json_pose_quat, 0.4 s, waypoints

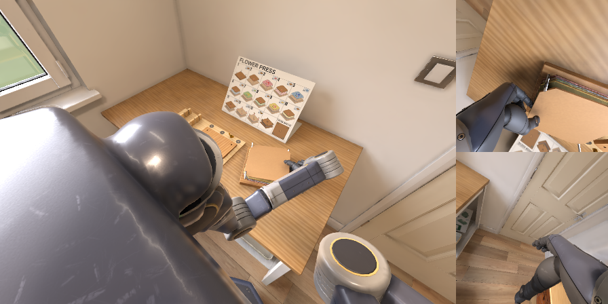R 421 -257 1054, 0 0 -100, 100 0 0, 96, tips 15 -12 123, 21 106 124, 4 106 125, -13 107 122, -28 104 102. L 526 324 878, 3 90 -44, -43 41 81, 5, tips 15 -32 124, 16 -62 126, 6 -43 72, -10 -40 62, -21 -39 57. Base. Head 58 50. Camera 75 66 1507, 34 54 -77, 85 -53 0
{"right": {"position": [0.421, -0.257, 1.054], "rotation": [0.001, -0.707, -0.707, 0.001], "gripper": 0.096, "thumb": [0.015, -0.012, 0.123], "index": [0.021, 0.106, 0.124], "middle": [0.004, 0.106, 0.125], "ring": [-0.013, 0.107, 0.122], "little": [-0.028, 0.104, 0.102]}, "left": {"position": [0.526, 0.324, 0.878], "rotation": [0.130, -0.177, 0.829, 0.515], "gripper": 0.005, "thumb": [0.015, -0.032, 0.124], "index": [0.016, -0.062, 0.126], "middle": [0.006, -0.043, 0.072], "ring": [-0.010, -0.040, 0.062], "little": [-0.021, -0.039, 0.057]}, "base": [0.000, 0.000, 0.000], "head": [1.010, 0.873]}

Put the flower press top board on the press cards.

{"right": {"rotation": [0.000, -0.707, -0.707, 0.001]}, "left": {"position": [0.542, 0.307, 0.878], "gripper": 0.004, "index": [0.016, -0.061, 0.125], "middle": [0.006, -0.043, 0.074], "ring": [-0.010, -0.040, 0.066], "little": [-0.021, -0.040, 0.059]}}
